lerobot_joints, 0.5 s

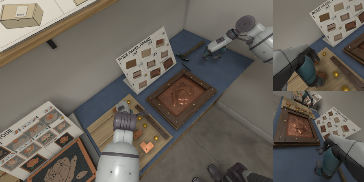R joints 33 32 -6 88 63 -86 -51, 681 -345 905, 0 0 -100, 53 85 1, 11, tips 24 36 133, 26 81 135, 8 54 93. L joints 37 55 -41 107 37 -60 42, 666 322 902, 2 -4 -100, -100 2 -2, 70, tips 22 -13 153, 30 -103 154, 5 -103 154. Torso joints 557. Base. Camera 341 328 1607, 52 -16 -84, -52 -84 -16
{"right_j1.pos": 33.3, "right_j2.pos": 32.3, "right_j3.pos": -5.5, "right_j4.pos": 88.0, "right_j5.pos": 63.4, "right_j6.pos": -85.5, "right_j7.pos": -50.5, "right_grip.pos": 9, "right_thumb_x.pos": 24.0, "right_thumb_y.pos": 35.8, "right_thumb_z.pos": 133.2, "right_index_x.pos": 25.9, "right_index_y.pos": 80.9, "right_index_z.pos": 135.1, "right_middle_x.pos": 8.5, "right_middle_y.pos": 54.0, "right_middle_z.pos": 93.0, "left_j1.pos": 37.4, "left_j2.pos": 55.5, "left_j3.pos": -40.6, "left_j4.pos": 107.1, "left_j5.pos": 36.6, "left_j6.pos": -60.3, "left_j7.pos": 41.5, "left_grip.pos": 58, "left_thumb_x.pos": 21.8, "left_thumb_y.pos": -13.0, "left_thumb_z.pos": 152.7, "left_index_x.pos": 30.3, "left_index_y.pos": -102.7, "left_index_z.pos": 154.4, "left_middle_x.pos": 5.3, "left_middle_y.pos": -103.2, "left_middle_z.pos": 154.2, "t1.pos": 556.6, "forward.pos": 0.0, "left.pos": 0.0, "turn_left.pos": 0.0}

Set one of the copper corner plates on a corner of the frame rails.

{"right_j1.pos": 33.2, "right_j2.pos": 32.3, "right_j3.pos": -5.6, "right_j4.pos": 87.9, "right_j5.pos": 63.3, "right_j6.pos": -85.5, "right_j7.pos": -50.5, "right_grip.pos": 10, "right_thumb_x.pos": 23.7, "right_thumb_y.pos": 35.4, "right_thumb_z.pos": 133.5, "right_index_x.pos": 25.7, "right_index_y.pos": 80.9, "right_index_z.pos": 135.1, "right_middle_x.pos": 8.5, "right_middle_y.pos": 54.1, "right_middle_z.pos": 93.1, "left_j1.pos": 33.8, "left_j2.pos": 55.3, "left_j3.pos": -39.5, "left_j4.pos": 102.9, "left_j5.pos": 29.1, "left_j6.pos": -59.9, "left_j7.pos": 49.1, "left_grip.pos": 58, "left_thumb_x.pos": 21.8, "left_thumb_y.pos": -12.8, "left_thumb_z.pos": 152.7, "left_index_x.pos": 30.2, "left_index_y.pos": -102.9, "left_index_z.pos": 154.5, "left_middle_x.pos": 5.4, "left_middle_y.pos": -103.4, "left_middle_z.pos": 154.2, "t1.pos": 557.1, "forward.pos": -0.2, "left.pos": -0.1, "turn_left.pos": 0.0}
